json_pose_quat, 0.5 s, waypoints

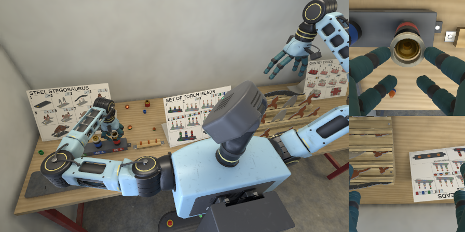R 328 -341 532, 0 0 -100, 0 100 0, 112, tips 19 -66 131, 19 66 131, -19 66 131, -19 -66 131. L 438 384 135, 0 0 -100, 0 -100 0, 35, tips 19 26 131, 19 -25 131, -19 -19 129, -19 20 129. Base. Camera -176 232 922, 65 -18 -74, -21 -98 5
{"right": {"position": [0.328, -0.341, 0.532], "rotation": [0.001, 0.000, -1.000, 0.000], "gripper": 0.112, "thumb": [0.019, -0.066, 0.131], "index": [0.019, 0.066, 0.131], "middle": [-0.019, 0.066, 0.131], "ring": [-0.019, -0.066, 0.131]}, "left": {"position": [0.438, 0.384, 0.135], "rotation": [0.001, -1.000, -0.002, 0.001], "gripper": 0.035, "thumb": [0.019, 0.026, 0.131], "index": [0.019, -0.025, 0.131], "middle": [-0.019, -0.019, 0.129], "ring": [-0.019, 0.020, 0.129]}, "base": [0.000, 0.000, 0.000]}

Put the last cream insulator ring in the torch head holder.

{"right": {"rotation": [0.002, 0.000, -1.000, 0.000]}, "left": {"position": [0.438, 0.384, 0.127], "gripper": 0.020, "thumb": [0.019, 0.022, 0.130], "index": [0.019, -0.019, 0.129], "middle": [-0.019, -0.020, 0.129], "ring": [-0.019, 0.019, 0.129]}}
